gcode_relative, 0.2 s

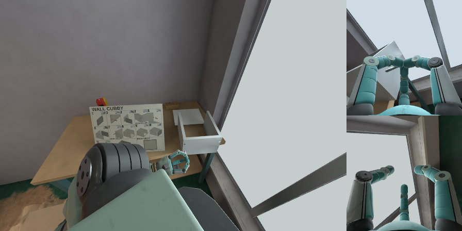R 251 -347 724, 53 -50 -69, -14 75 -65, 50, tips 0 -33 147, 28 16 147, -29 17 146. L 310 275 913, 93 -36 12, -36 -93 2, 1, tips 0 6 132, 9 -5 132, -8 -4 132. Base. Head 55 40. Camera 71 69 1451, 44 63 -64, 82 -58 0

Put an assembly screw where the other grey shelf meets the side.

T1 G91 G1 X0.0 Y0.0 Z0.0 A0.0 B0.0 C0.0 S50.0
T2 G91 G1 X1.1 Y3.1 Z-0.1 A-0.4 B0.3 C-1.0 S0.0
